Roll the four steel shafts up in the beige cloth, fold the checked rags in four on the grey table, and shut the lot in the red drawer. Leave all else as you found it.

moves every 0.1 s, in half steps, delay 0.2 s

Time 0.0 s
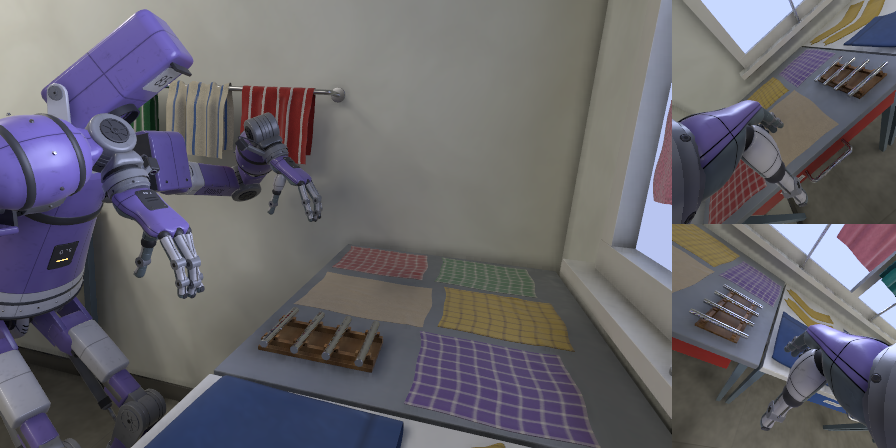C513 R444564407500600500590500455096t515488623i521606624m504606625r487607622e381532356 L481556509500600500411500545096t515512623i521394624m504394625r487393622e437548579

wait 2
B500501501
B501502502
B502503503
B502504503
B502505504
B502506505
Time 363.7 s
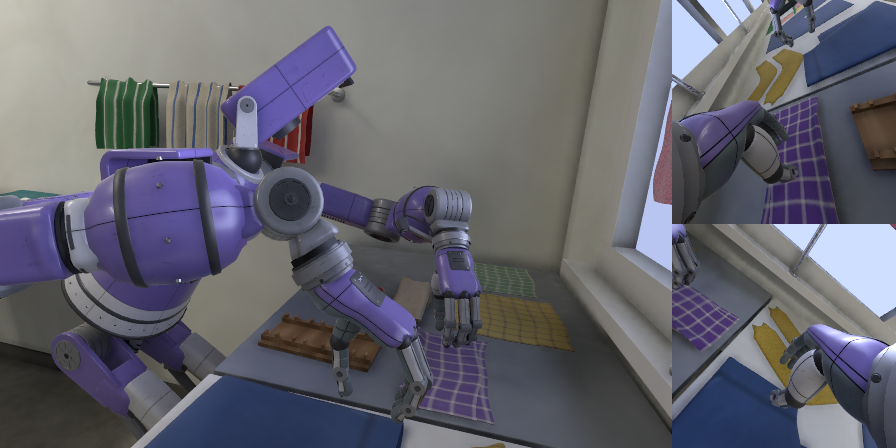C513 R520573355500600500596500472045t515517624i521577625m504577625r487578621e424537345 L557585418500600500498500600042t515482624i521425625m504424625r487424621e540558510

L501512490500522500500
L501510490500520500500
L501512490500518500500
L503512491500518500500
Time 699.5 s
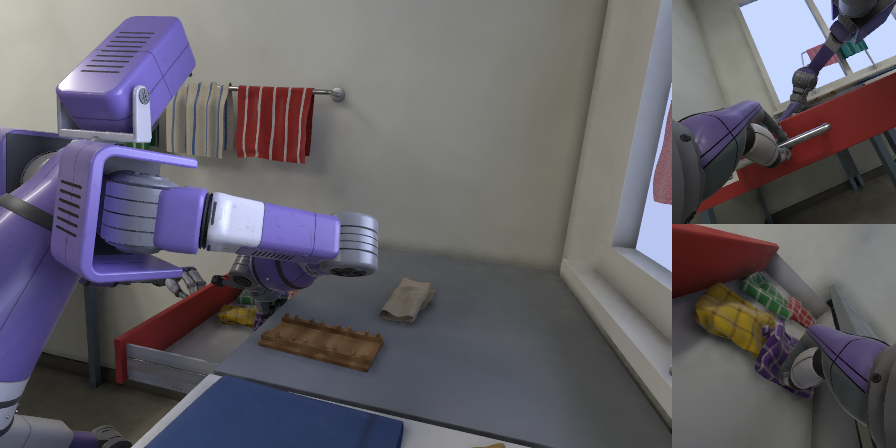C513 R474625494512599503527494596000t510544624i517550625m507545563r490543556e514551421 L419620517564562454438577517000t515455623i522445625m504449623r488452620e324589499

R497504486497500500500
R497504483497500500500t508528486 Lt502484492i499507497
R495504482
R494504480496500501500e501496496
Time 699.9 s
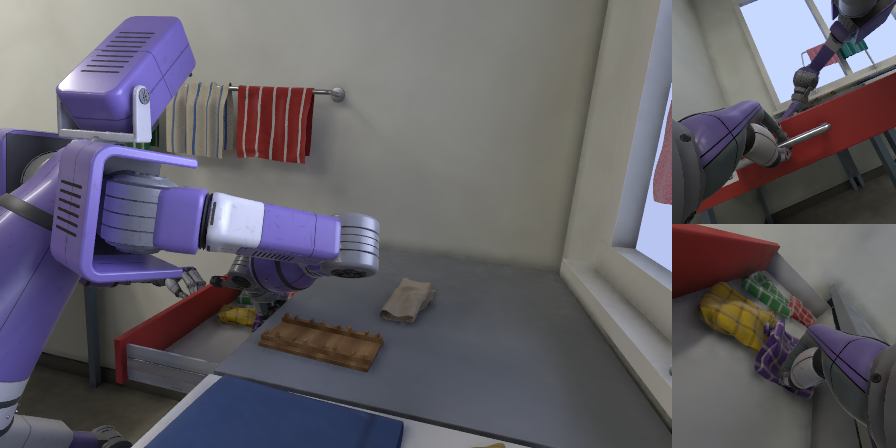C513 R473625491511599502527495596000t510545624i517550625m507545563r490543556e514551419 L419620517564562454438577517000t515454623i521445625m504449623r488452620e324589499

R493504479e501496496 Lt502484493
R495504479e503496494
R495504479e503502491
R494504477497500500500
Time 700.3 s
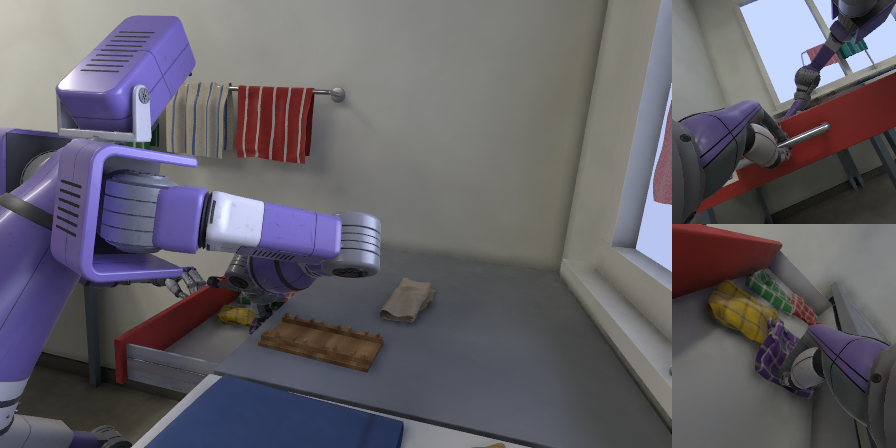C513 R472625488511599501527497596000t510545624i517550625m507545563r490543556e515550418 L419620517564562454438577518000t514454622i521445625m504449623r488452620e324589499

R495504479496500501500
R495504479
R494504480
R494504483497502500500
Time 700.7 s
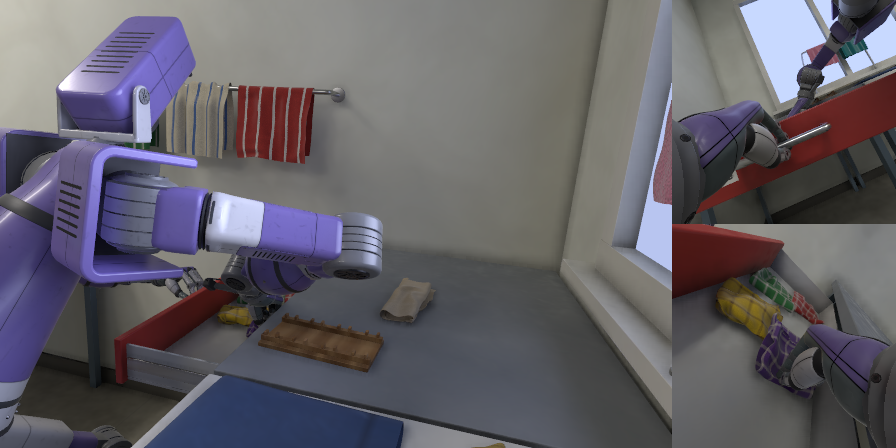C513 R471625484510599499527498596000t510545624i517550625m507545563r490543556e515550416 L419620517564562454438577518000t514454622i521445625m504449623r488452620e324589499

R495504485
R497504486497500500500
R498504487
hold
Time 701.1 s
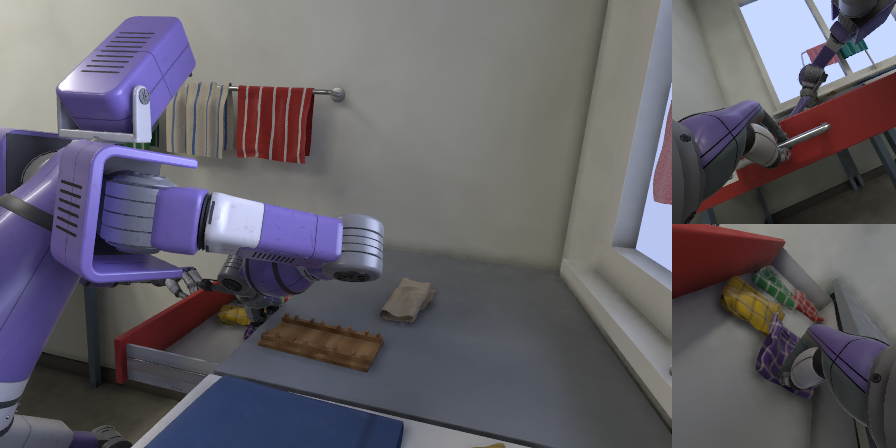C513 R470625481510599498527499596000t510545623i517550625m507545563r490543556e515551415 L419620517564562454438577518000t514454622i521445625m504449623r488452620e324589499

R498504493499500501500
hold
hold
hold
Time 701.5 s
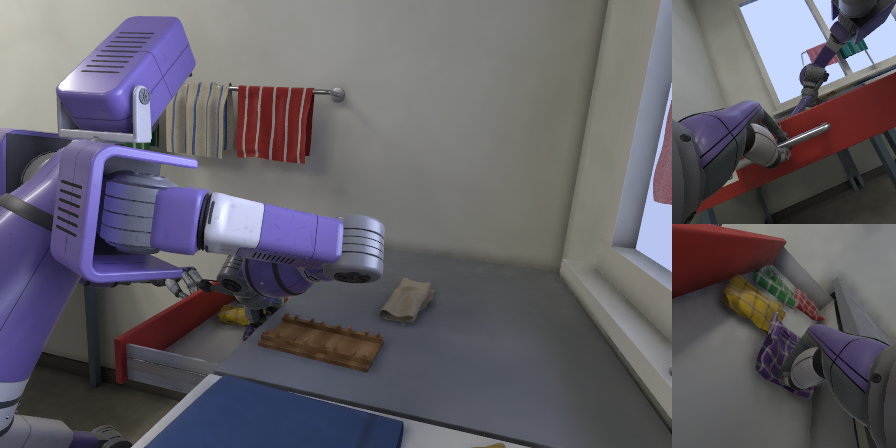C513 R470625480510599498527499596000t510545623i517550625m507545563r490543556e515551414 L419620517564562454438577518000t514454622i521445625m504449623r488452620e324589499

R500502497t508524488i505476487m500500501r500500501
R500498497t506507496i501492495m500499505r500499504
R499496499t505487501i498513501m500498510r500497507
R500496500t504481501i498519500m500500508r500499506
Ri498518501r500499506
Rt501490500i499510500m500500502
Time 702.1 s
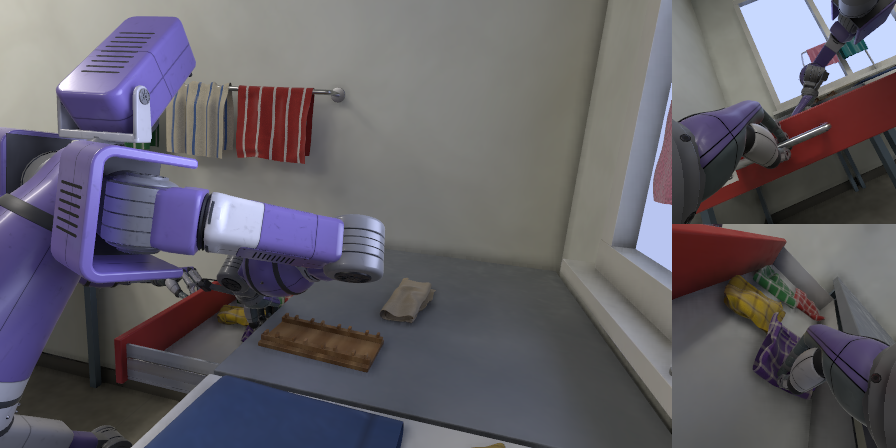C513 R470624480510599497527500596002t514535624i516559625m507544571r490541562e516550414 L419620517564562454438577518000t514454622i521445625m504449623r488452620e324589499

hold
hold
Rm500500501
hold
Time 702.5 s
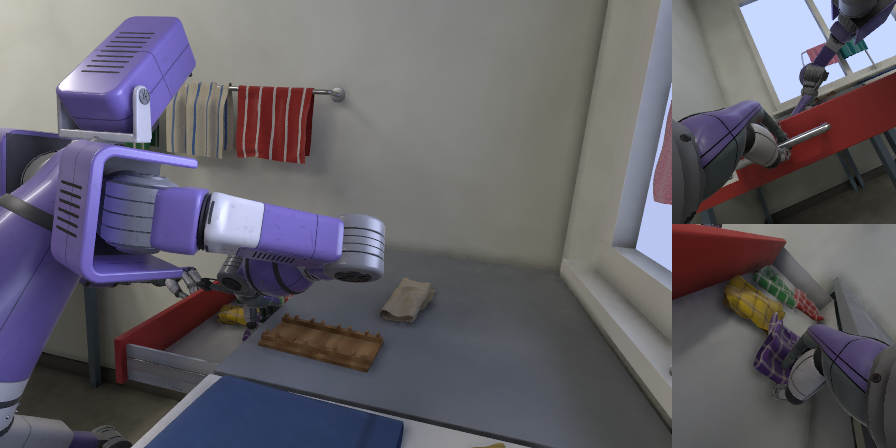C513 R470624480510599497527500596017t515525624i515569625m507544574r490540566e516550414 L419620517564562454438577518000t514454622i521445625m504449623r488452620e324589499

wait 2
R499496499
R499494499
R500490500
R500486500 Lt501484493
R500478500
R500474500e503476503
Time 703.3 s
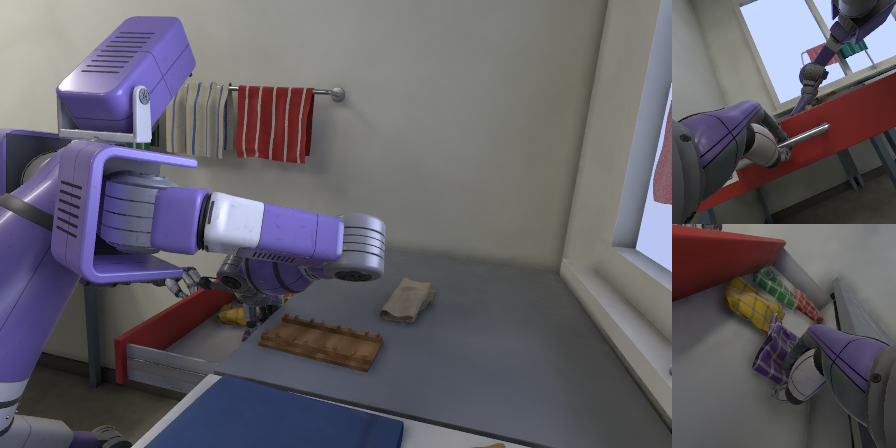C513 R470623480510599497527500596017t515525624i515569625m507544574r490540566e516549414 L419620517564562454438577518000t514454622i521445625m504449623r488452620e324589499

R500470500e501478501
R499466501499502501500e503478500
R496462504e500478506
R494456506497504503500e500472508
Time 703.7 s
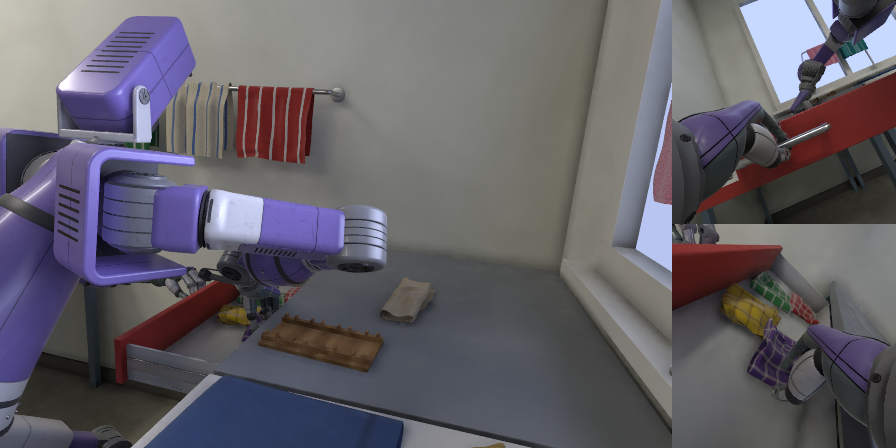C513 R470617480510599497527500596017t515525624i515569625m507544574r490540566e516545414 L419620517564562454438577517000t514454622i521445625m504449623r488452620e324589499

R493454507497506503500e499470513
R492452509497506503500e497472514
R490454510496506504500e497472514
R490456510497506506500e496472513
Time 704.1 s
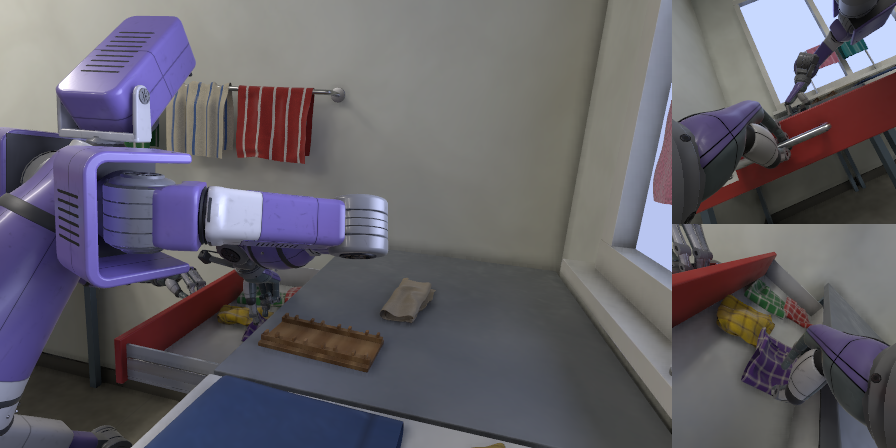C513 R469609481508600496531502595017t515525624i515569625m507544574r490540566e516539416 L419620517564562454438577517000t514454622i521445625m504449623r488452620e324589499

R492458509499506504500e496470513
R493462507497504503500
R494468506497504503500
R494472506
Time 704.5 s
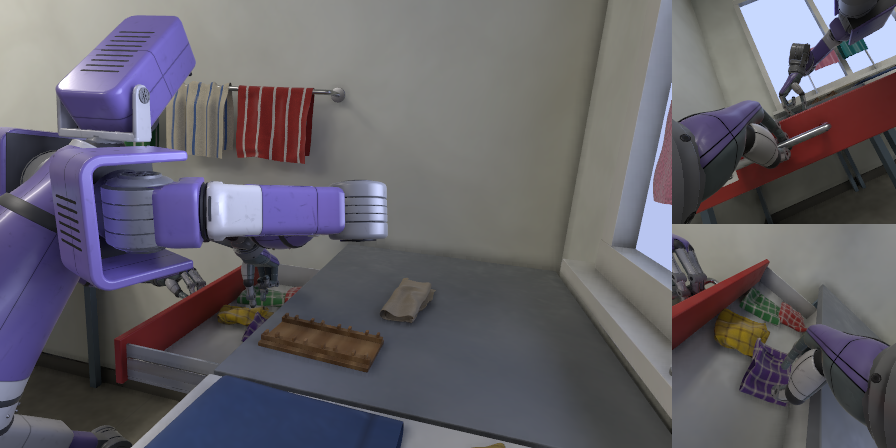C513 R467600483504600494534504594017t515525624i515569625m507544574r490540566e516534418 L419620517564562454438577518000t514454622i521445625m504449623r488452620e324589499

R496478504499504501500
R496482504
R497488503499502501500
R499492501
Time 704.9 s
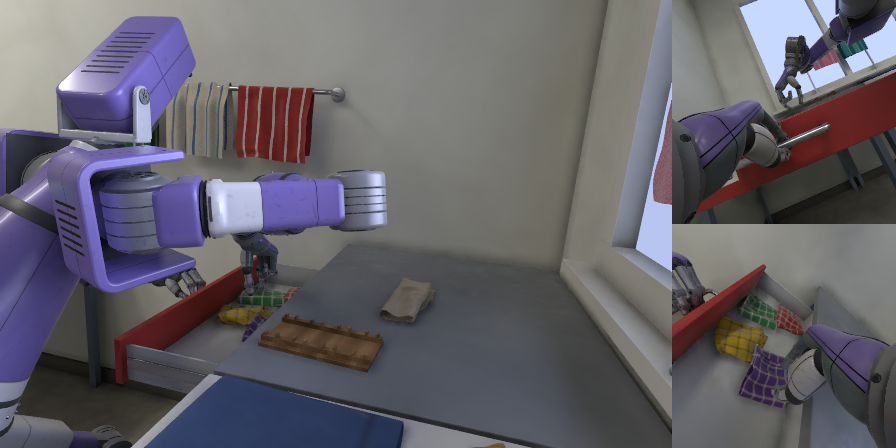C513 R466594484503600492537506593017t515525624i515569625m507544574r490540566e515531420 L419620517564562454438577518000t514454622i521445625m504449623r488452620e324589499

hold
hold
hold
Rt500499501i500502501m499500501
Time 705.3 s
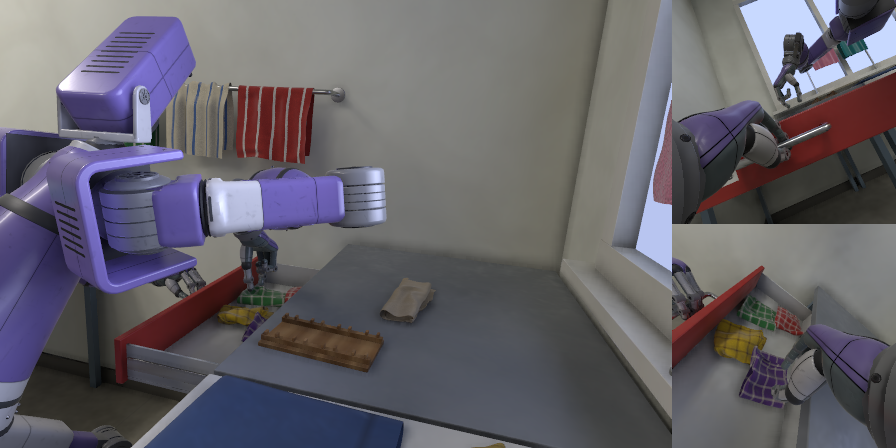C513 R465593484502600492537507593017t515525624i515569625m507544574r490540566e515530420 L419620517564562454438577517000t514454622i521445625m504449623r488452620e324589499

Rt500491502i500510502m499500512r500499505
Rt500478502i500523502m498509532r499502527
Rt500473500i503527499m498538546r498528551
Rt500474497i504522497m497559536r498557548
Rt500483497i506513497m500551517r499557527
Rr499540504
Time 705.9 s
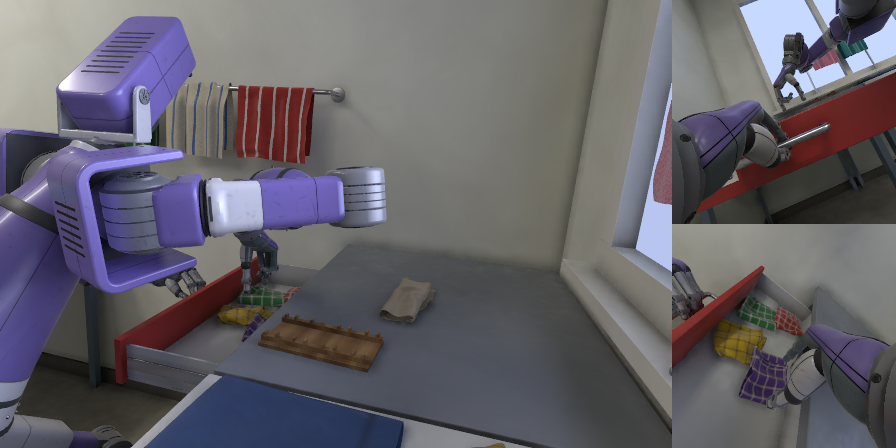C513 R465593484502600492537507593064t515501626i516595627m504565617r489553609e515530420 L419620517564562454438577518000t514454622i521445625m504449623r488452620e324589499

Ri502506498m501510500r500517498
Rm500503500r500508498
R503498500500502500500t500507501i500494501m500493500r500495500
R504496501500504500500t500513501i500490500m500488499r500488500
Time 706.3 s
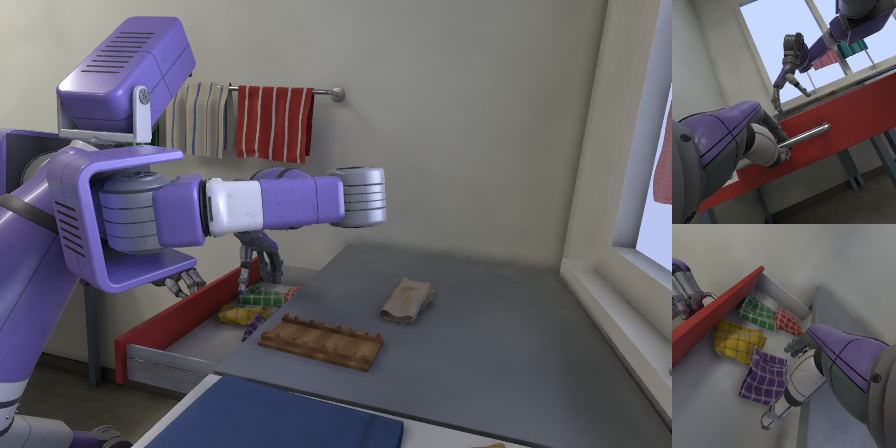C513 R465593484502600492537507593096t515489623i521604625m504606626r488605622e515530420 L419620517564562454438577518000t514454622i521445625m504449623r488452620e324589499

R507490501501506501500t500516501i500491500m500489500r500488500
R513486501503510500500t500513500i500494498m500489500r500489500
R521480501503514500500t500512500i500493499m500488500r500488500
R526474502504518499500t500514500i500489500m500488500r500488500
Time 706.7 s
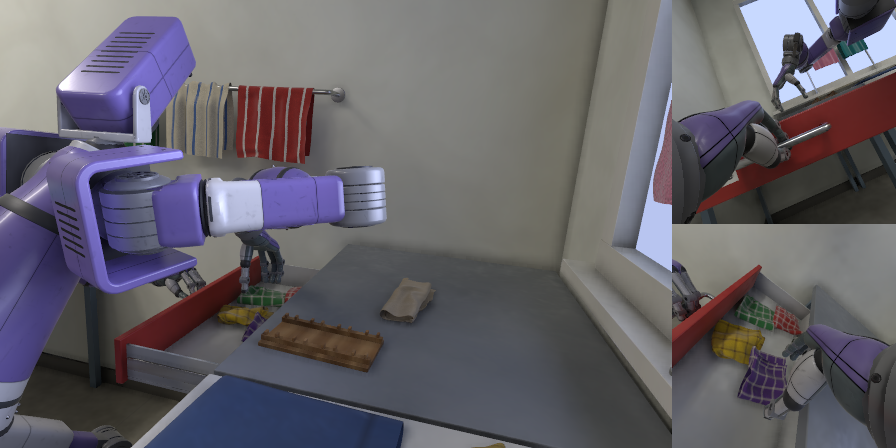C513 R466592485501600492540507592075t515503624i521592626m504594625r488593622e515530419 L419620517564562454438577517000t514454622i521445625m504449623r488452620e324589499

R530468504506522500500t500513500i500487500m500488500r500488500
R535464504507526501500t500510500i500488500m500488500r500488500e500480486
R541464504507530501500t500509500i500488500m500488500r500488500e501478484 Le497498500
R547464503506532500500t500509500i500488500m500488500r500488500
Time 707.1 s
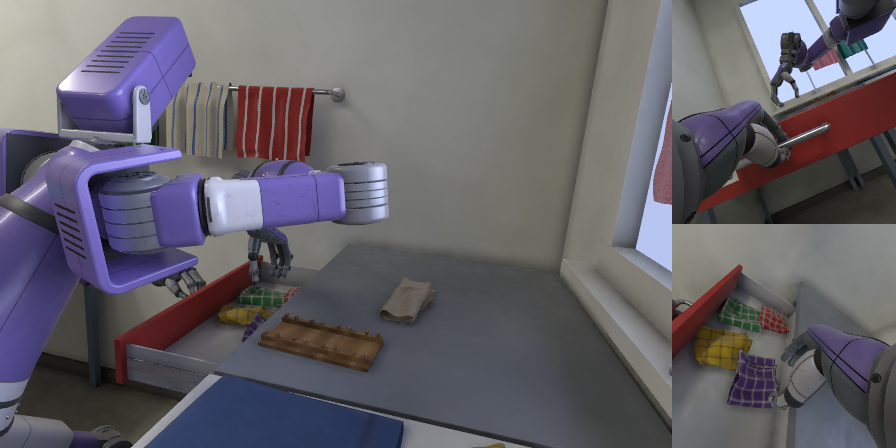C513 R472586486501600495552504585045t515518624i521579625m504579625r488578622e516527416 L419620517564562454438577518000t514454622i521445625m504449623r488452620e323590499

R550468506506532500500t500503500i500495500m500496500r500496500
R552480503503532500500t501507498i500496499m500497499r500495500
R555484503503532500500t500501500i500498500m500498500
R557488502503534500500t500503500i500496500m500496500
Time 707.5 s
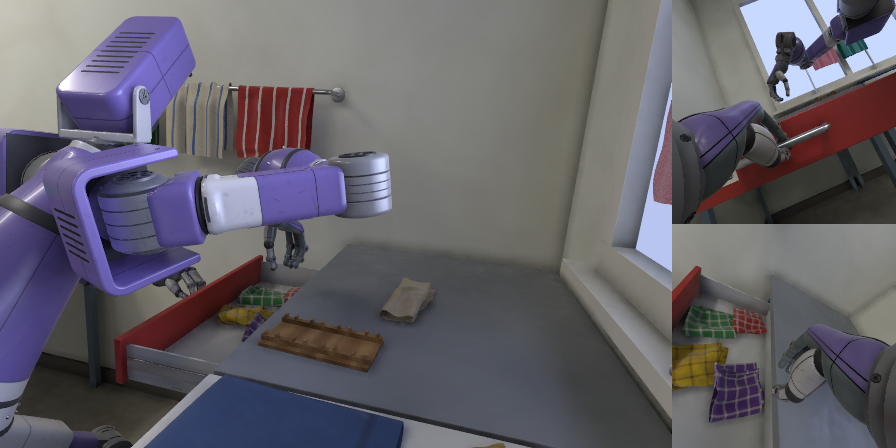C513 R481579487499600500570501572026t515526624i521568625m504567625r488567622e516524413 L419620517564562454438577517000t514454623i521445625m504449623r488452620e324589499

R558494503503534500500t500499500i501500500m499500500
R559498502501534501500t501513497i500493498m500496499
R561500500501532501500t500501500i500499500m500499500e501498493
R562500502501532501500t500504500i500498500e501496496
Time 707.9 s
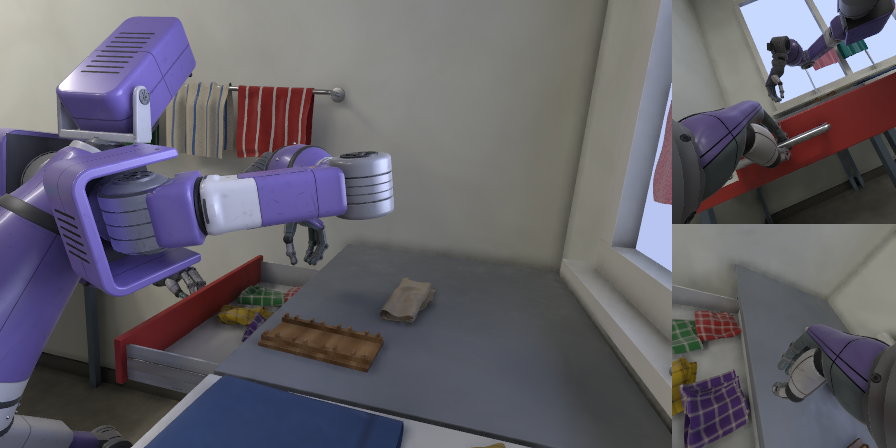C513 R493577487499600501585500553020t515529624i521565625m504565625r488564622e516525411 L419620517564562454438577518000t514454623i521445625m504449623r488452620e324589499

R561500503503532500500t501509497i500494499m500496499
R559500502503532500500t500497501i500501500m500500501
R559500502503532500500m500501501
R562500502501534501500i500504501
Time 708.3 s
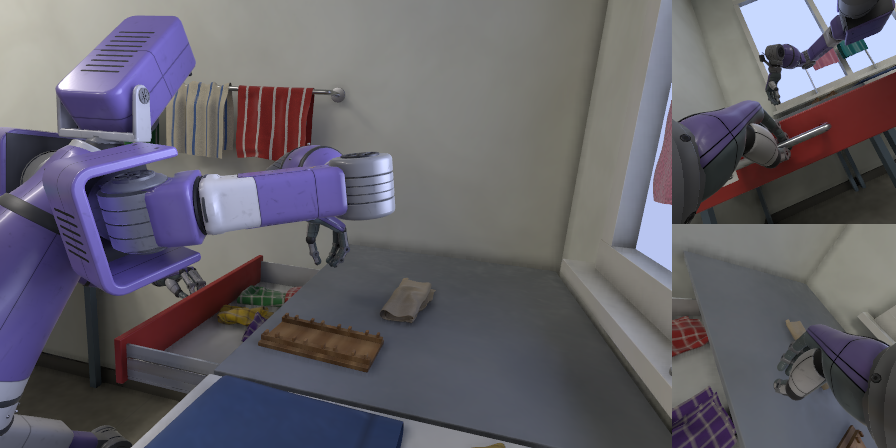C513 R506578488498600503595501532006t516539622i521559624m504561624r488564622e517525410 L419620517564562454438577517000t514454623i521445625m504449623r488452620e324589499

R562502502501532501500m500501500
R565502502503532500500
R566506500503532500500
R566510500501530499500e499504510
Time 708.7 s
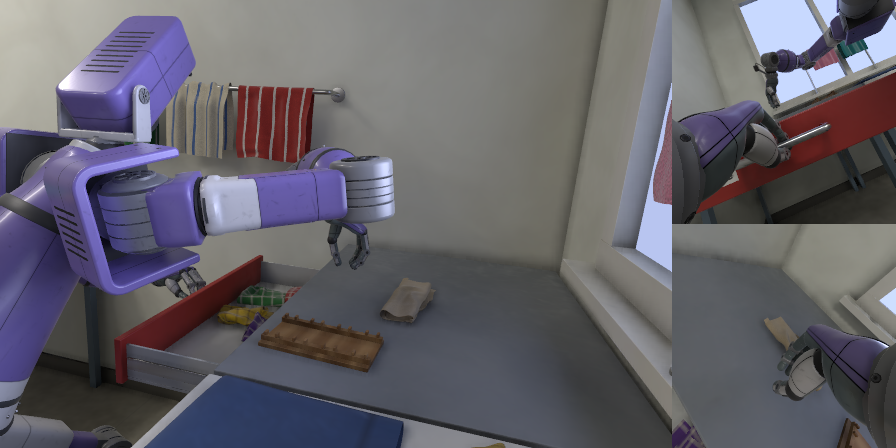C513 R519578488498600505600502509017t515531624i521563625m504563626r488564622e517526411 L419620517564562454438577518000t514454623i521445625m504449623r488452620e324589499

R566514500501528499500e497502514
R565514499501524499500
R559516499501520499500
R551516499501518499500
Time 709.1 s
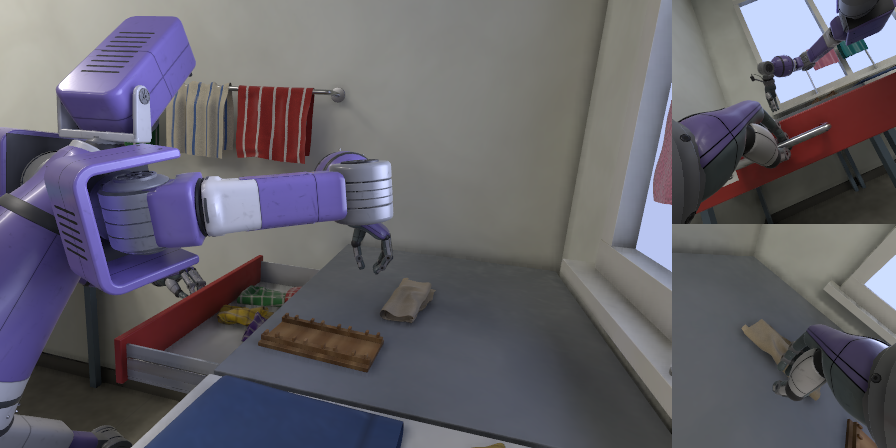C513 R533580488499600506599502488017t515531624i521563625m504563626r488564622e516527413 L419620517564562454438577518000t514454623i521445625m504449623r488452620e324589499

R542514499501514499500
R532510498501512499500
R527506498501508499500
R517504500500506500500
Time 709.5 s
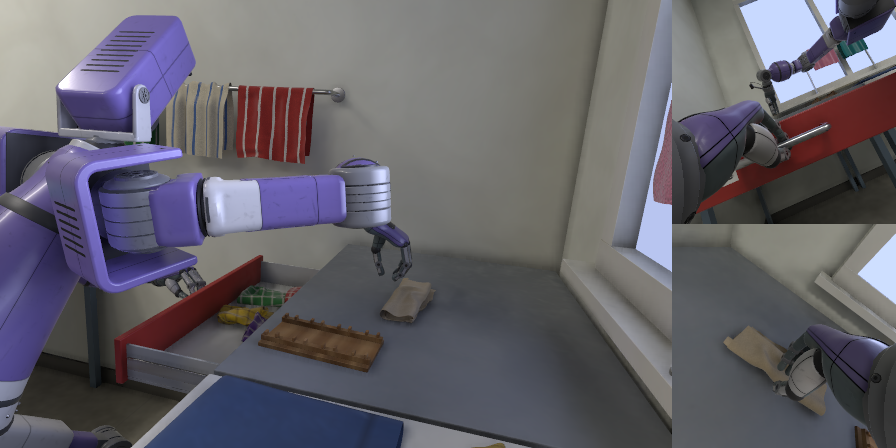C513 R543583488500600507597502477017t515531624i521563625m504563626r488564622e516530415 L419620517564562454438577518000t514454623i521445625m504449623r488452620e324589499

R508504500
R503502500
hold
hold
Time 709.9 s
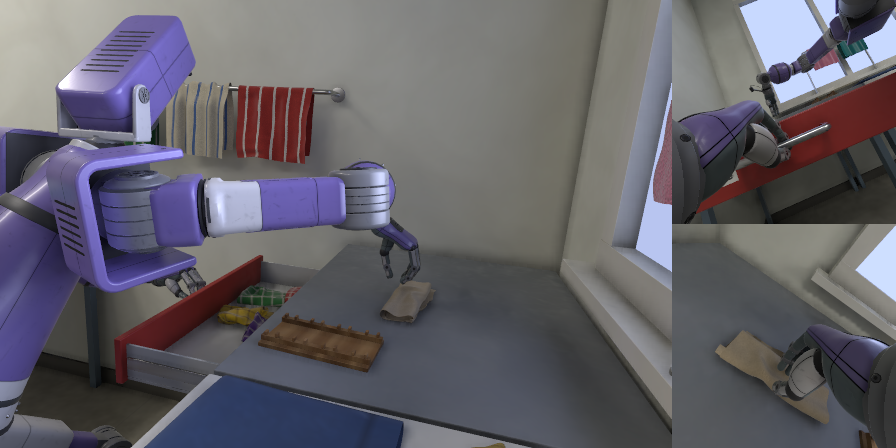C513 R546584488500600507596502473017t515531624i521563625m504563626r488564622e516530416 L419620517564562454438577518000t514454623i521445625m504449623r488452620e324589499

R500502500
R500504500
R500508500
R499512499
R499516499 Li499507498
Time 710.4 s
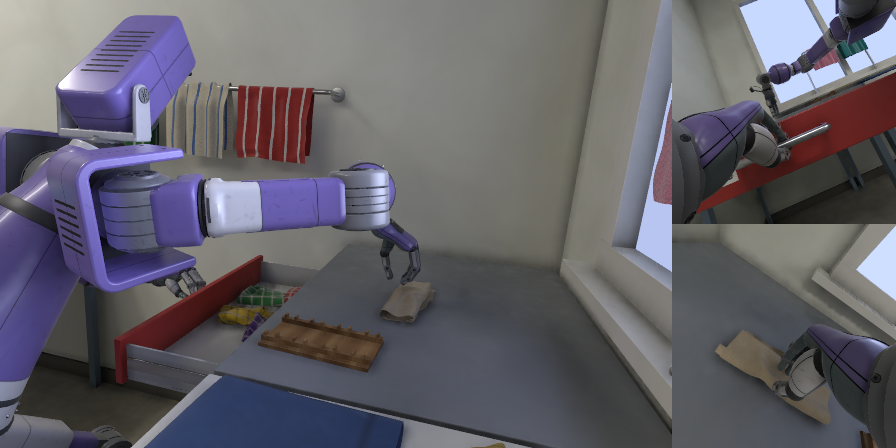C513 R546585488500600507596502473017t515531624i521563625m504563626r488564622e516531416 L419620517564562454438577518000t514454623i521445625m504449623r488452620e324589499

R500518500
R500518500
R500516500
R499514499
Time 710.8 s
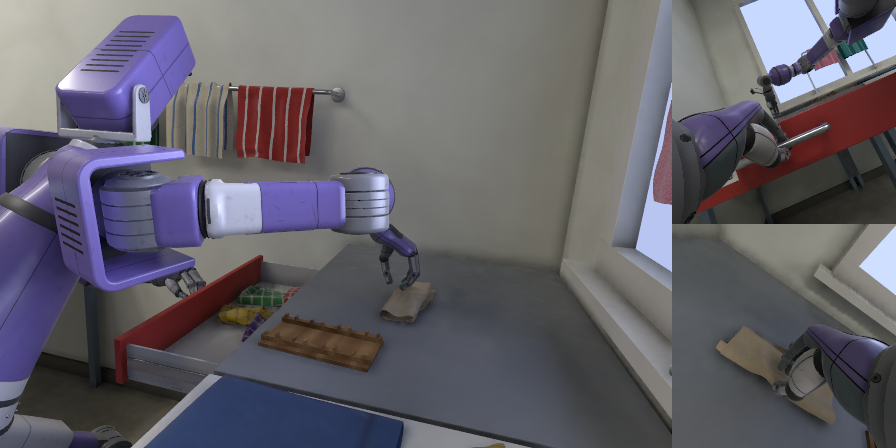C513 R546589488500600507596502473017t515531624i521563625m504563626r488564622e516532416 L419620517564562454438577518000t514454623i521444625m504449623r488452620e324589499

R500512500e500500500
R500510500e500498500
R500508500
R499508499
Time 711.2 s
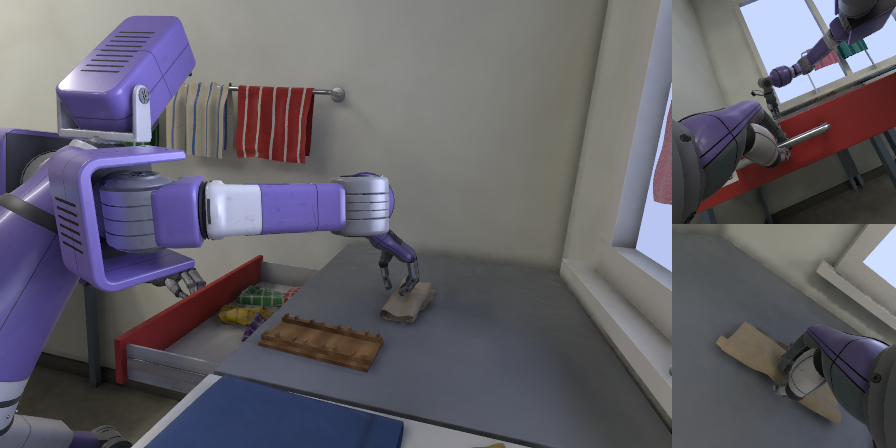C513 R546591488500600507596502473017t515531624i521563625m504563626r488564622e516533416 L419620517564562454438577518000t514454623i521444625m504449623r488452620e324589499

R500506497
R500506500
R500504500
R500502500
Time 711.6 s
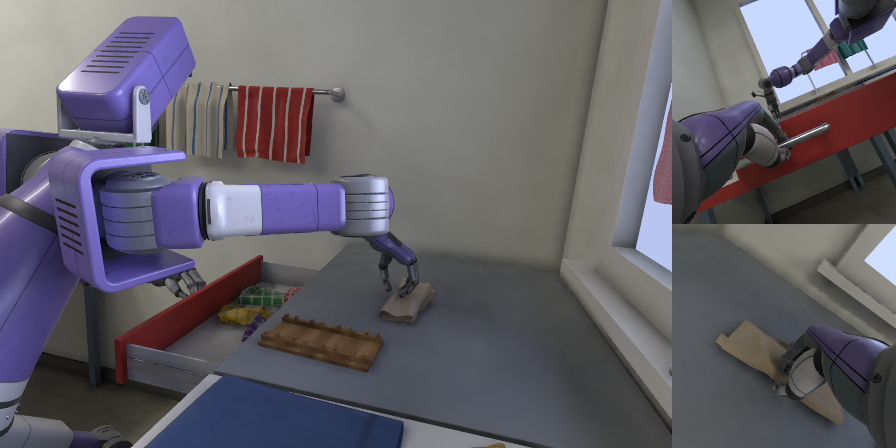C513 R546592488500600507596502473017t515531624i521563625m504563625r488564622e516534416 L419620516564562454438577518000t514454623i521444625m504449623r488452620e324589499

Li500508497
hold
hold
Ri500501501
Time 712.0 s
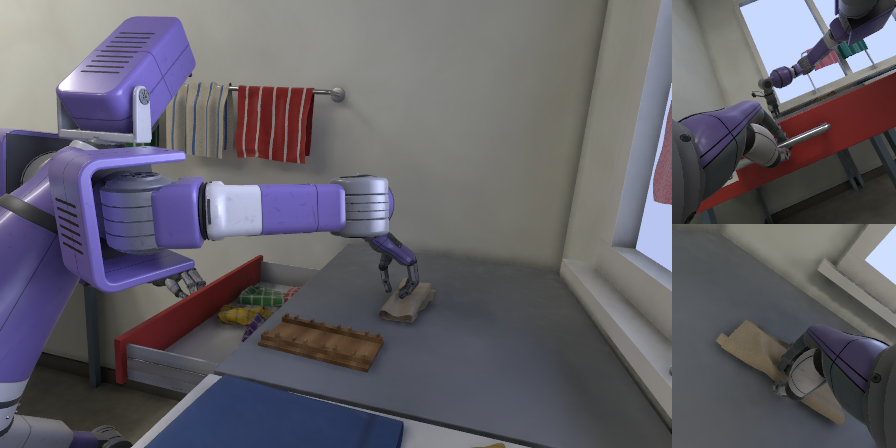C513 R546593488500600507596502473017t515531624i521563625m504563625r488564622e516534417 L419620517564562454438577518000t514454623i521445625m504449623r488452620e324589499

Rm500501500
R501500499
R504502499
R507502498
R508502497
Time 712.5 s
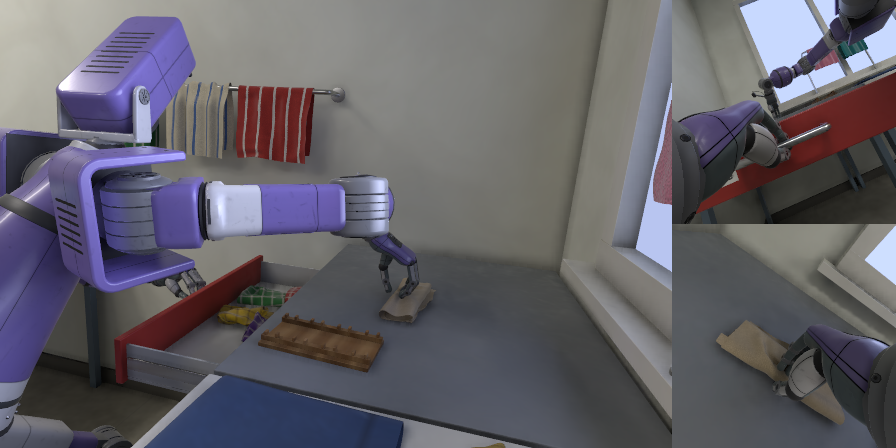C513 R546593488500600507596502473017t515531624i521563626m504563625r488564622e516534416 L419620517564562454438577517000t514454623i521445625m504449623r488452620e324589499

R510500496m500502501
R513500496i500500499
R514502497m499503501
R514502497m499503502
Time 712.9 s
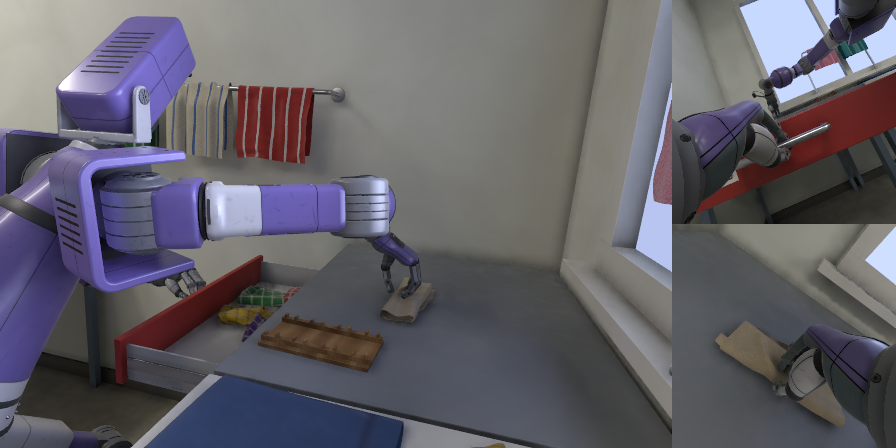C513 R548592487500600507596502473017t515531624i521563626m504562624r488563622e516534416 L419620517564562454438577517000t514454623i521445625m504449623r488452620e324589499

R515502495m500504502
R515504495i500501501
R515504495m500505502
R514506494
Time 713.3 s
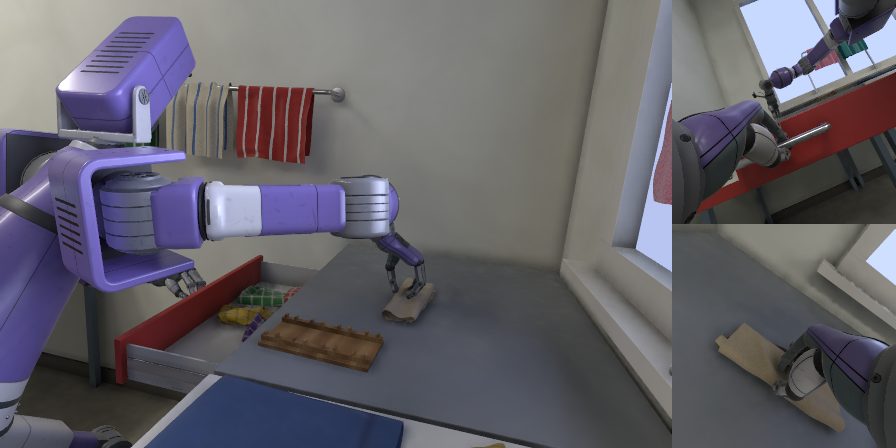C513 R551592487500600507596502473016t515531624i521563625m504561624r488563622e516534416 L419620517564562454438577517000t514454623i521445625m504449623r488452620e324589499

R514506494m500505502
R513504496
R515504495m500504502
R515504495
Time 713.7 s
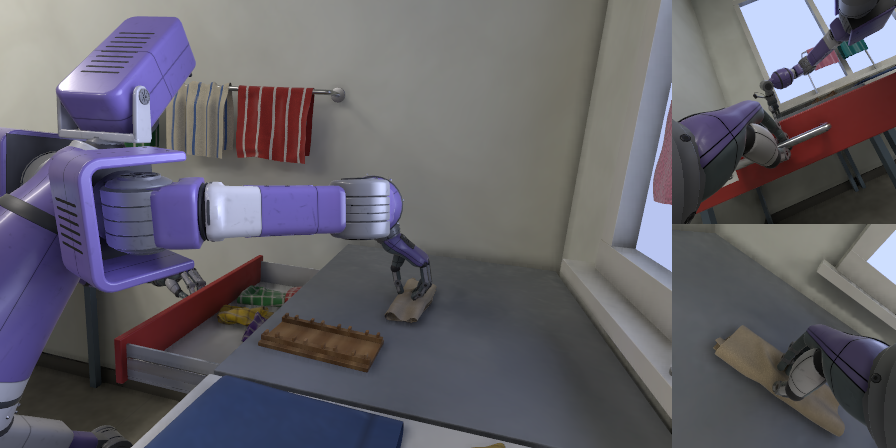C513 R553592486500600507596502473018t515531624i521564626m504563625r488563622e516534415 L419620517564562454438577517000t514454623i521445625m504449623r488452620e324589499

R515504495
R515506495
R517506494t499500500
R514506494
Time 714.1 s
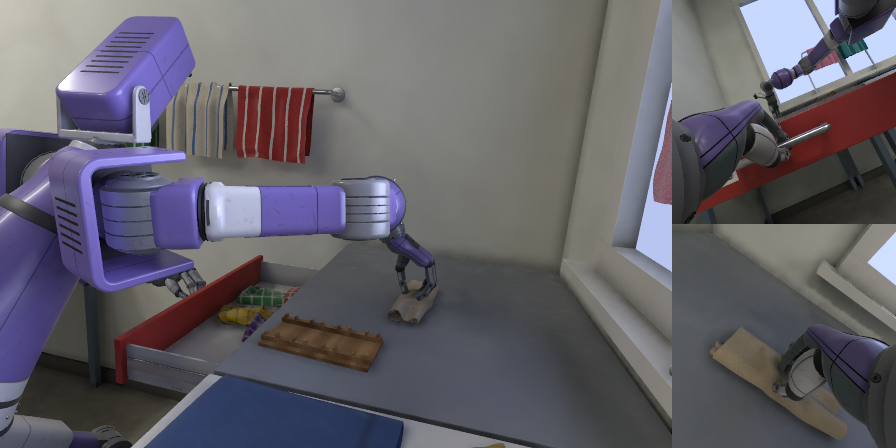C513 R556592485500600507596502473017t515530624i521563626m504563625r488563622e517534415 L419620517564562454438577517000t514454623i521445625m504449623r488452620e324589499

R514508494
R513508496m500505503
R511508497
R507506498
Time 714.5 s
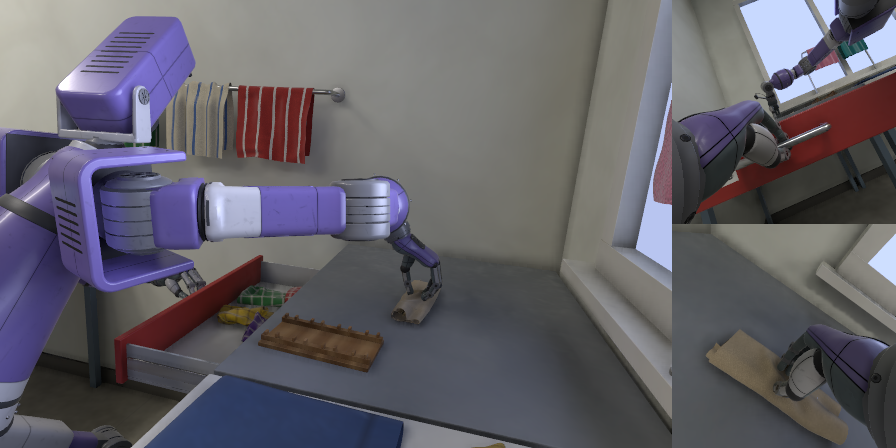C513 R559592484500600507596501473018t515530624i521563626m504563625r488563622e517535414 L419620517564562454438577517000t514454623i521445625m504449623r488452620e324589499

R504504499t501500500
Rm500503501
hold
R501504499
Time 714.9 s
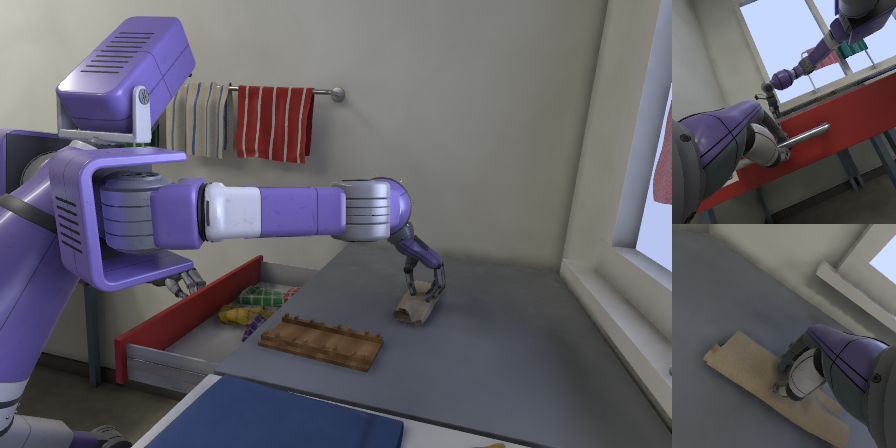C513 R560592484500600507596502473018t515530624i521563626m504564626r488563622e517535414 L419620516564562454438577517000t514454623i521445625m504449623r488452620e324589499

Rm500503501
hold
hold
R501504499m500503501
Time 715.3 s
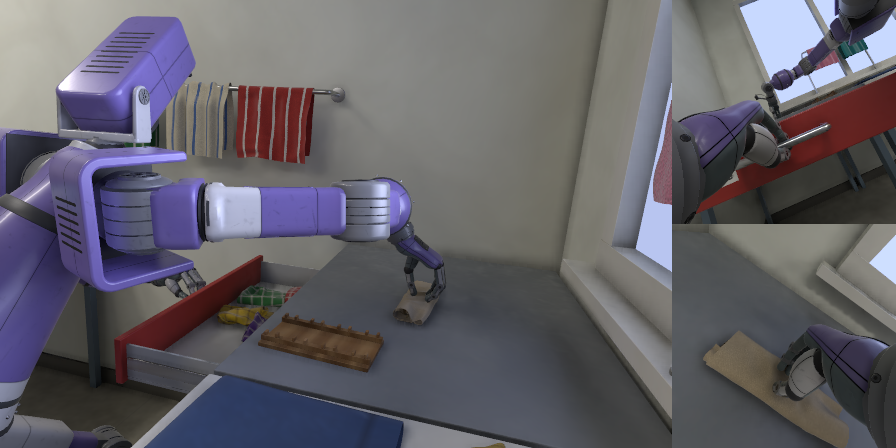C513 R560592484500600507596502473018t515530624i521563626m504564626r488563622e517535414 L419620517564562454438577517000t514454623i521445625m504449623r488452620e324589499

R504504499m500503500
R506504497
R508504497500502500500m500503501
R510504496499502499500
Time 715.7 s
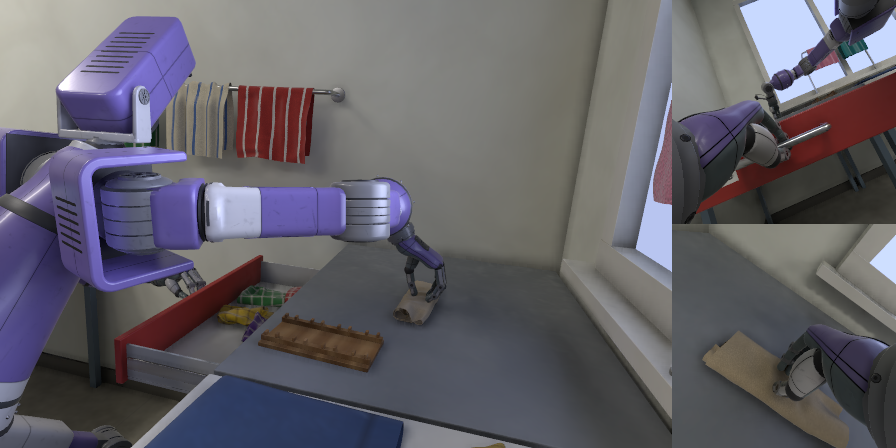C513 R561592484500600507596502473018t515530624i521563626m504564625r488563622e517535414 L419620517564562454438577517000t514454623i521445625m504449623r488452620e324589499

R510504496e499494501
R513504496497502497500m500502501
R515506495t499501500
R514506494
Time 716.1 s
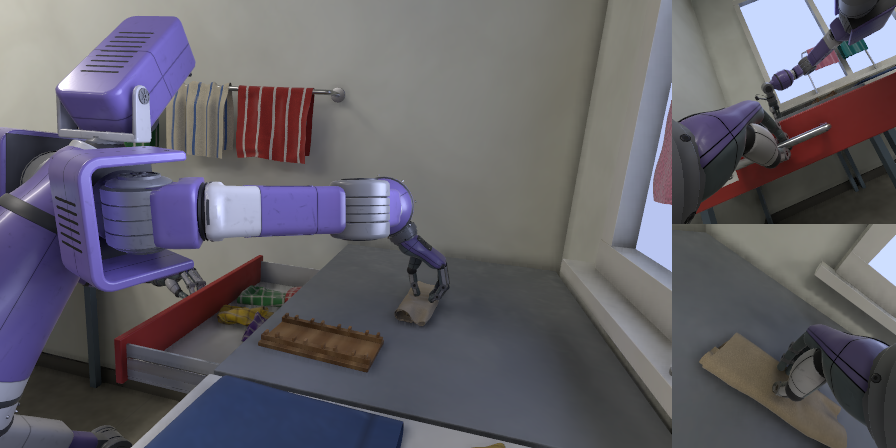C513 R563592483501600506596500472019t515530624i521563626m504564625r488563622e516534415 L419620517564562454438577517000t514454623i521445625m504449623r488452620e324589499

R514506494t500501500
R515508493m500501501
R517508494
R514506494
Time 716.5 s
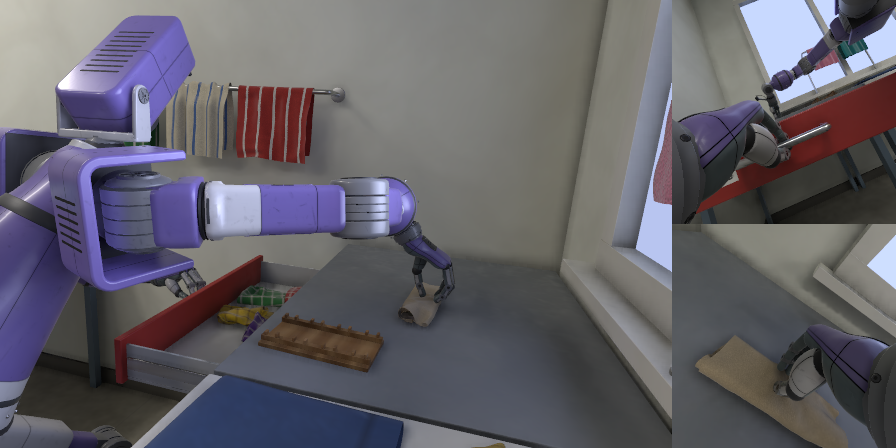C513 R566592482502600505596500471017t514531624i521563626m504564625r488563622e516534415 L419620517564562454438577517000t514454623i521445625m504449623r488452620e324589499

R513502496t501499500m500499500
R514500494t501499500m500498499
R515500495
R515502495
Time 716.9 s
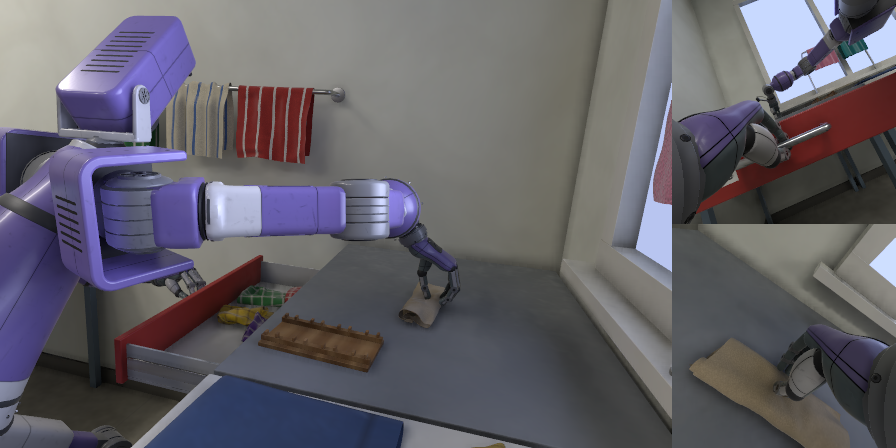C513 R568593481502600505596500471019t515530624i521563626m504564626r488563622e516535415 L419620517564562454438577517000t514454623i521445625m504449623r488452620e324589499

R514502494
R513502496
R514500494
R513502496t500501500
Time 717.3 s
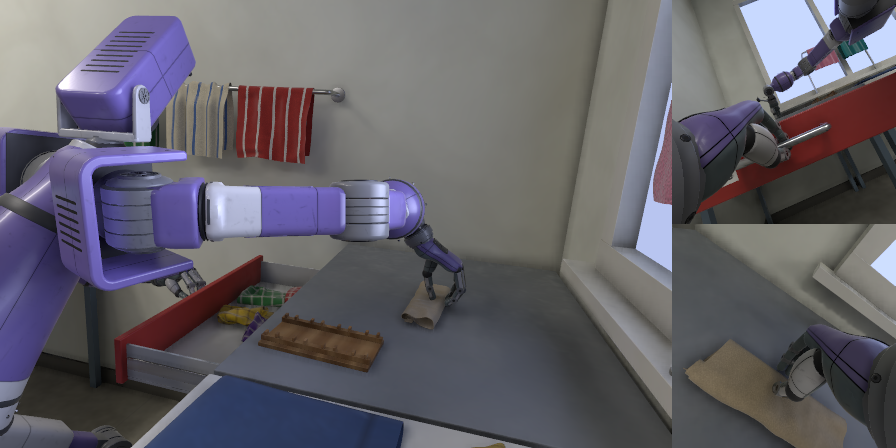C513 R571593480502600505596500471019t515529624i521563626m504563625r488563622e516535415 L419620517564562454438577517000t514454623i521445625m504449623r488452620e324589499

R513504496
R511504497t500502500
R510504496
R506506497t501503500
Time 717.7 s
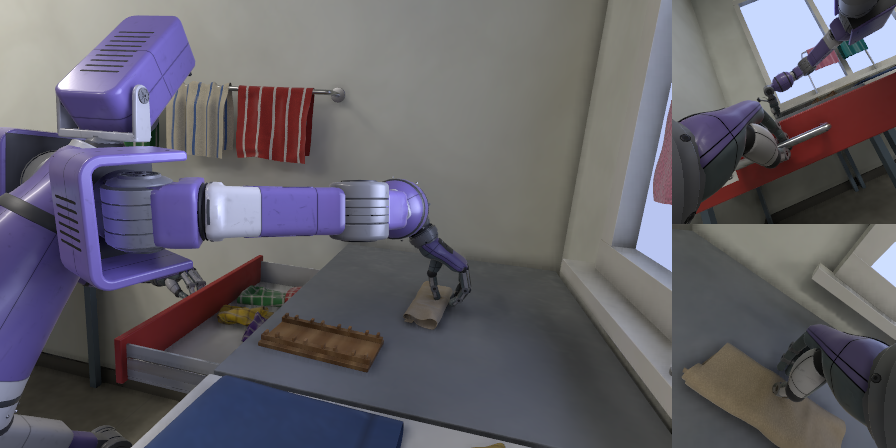C513 R574592479502600505596500471019t515529624i521563626m504563625r488563622e516535416 L419620517564562454438577517000t514454623i521445625m504449623r488452620e324589499

R504506499
hold
hold
Rt501498501
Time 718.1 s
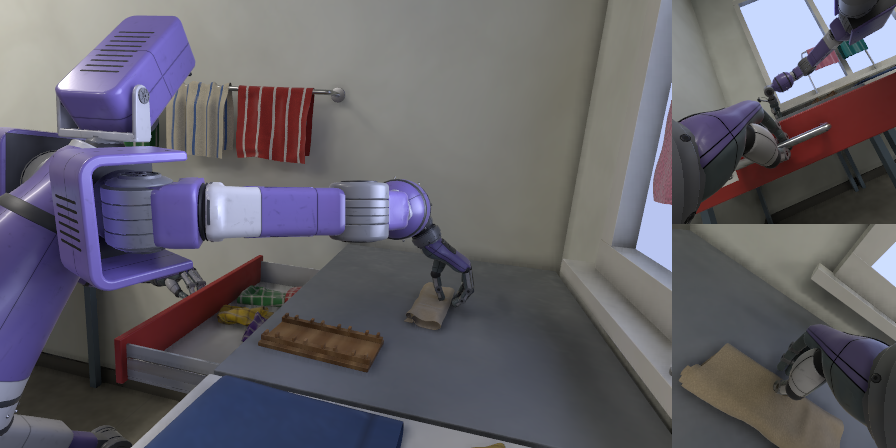C513 R575592479502600505596500471015t515533624i521563626m504563625r488563622e516535416 L419620517564562454438577517000t514454623i521445625m504449623r488452620e324589499

Rt501497501
Rt500496501
Rt500495501
Rt500494501
